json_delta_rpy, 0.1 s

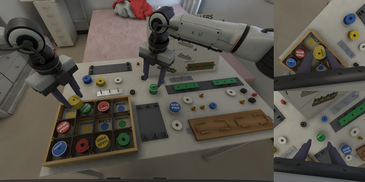R 529 -73 92, 0 0 -100, -58 -81 0, 62. L 410 247 108, 1 0 -100, 89 -46 0, 47. Base. Head 0 52. Camera 145 0 504, 62 0 -79, 0 -100 0

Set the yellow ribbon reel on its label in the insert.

{"right": {"position": {"x": 0.9, "y": -1.9, "z": 0.8}}, "left": {"position": {"x": -17.6, "y": -8.2, "z": -1.1}, "rotation": {"roll": 0.1, "pitch": 0.0, "yaw": -1.8}, "grip": 0.32}}
